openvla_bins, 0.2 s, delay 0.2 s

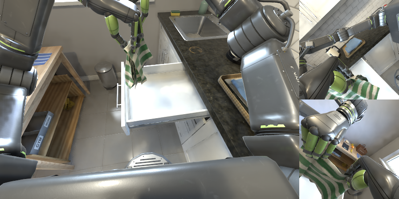R -56 -276 401, -18 56 81, -98 -7 -17, 0, tips 15 36 124, 21 50 125, 6 51 125, -12 47 121, -28 49 109. L -50 -155 320, 17 55 82, -98 12 13, 1, tips 12 -31 123, 21 -46 124, 2 -47 126, -13 -48 122, -28 -49 109. Base. Head -5 55. Camera 1340, 0 -57 -82

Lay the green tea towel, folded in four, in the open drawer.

126 127 130 128 128 128 0 128 128 128 128 128 128 128 128 128 128 128 128 128 128 128 126 127 129 128 128 128 0 128 128 128 128 128 128 128 128 128 128 128 128 128 128 128 129 128 128 128 128
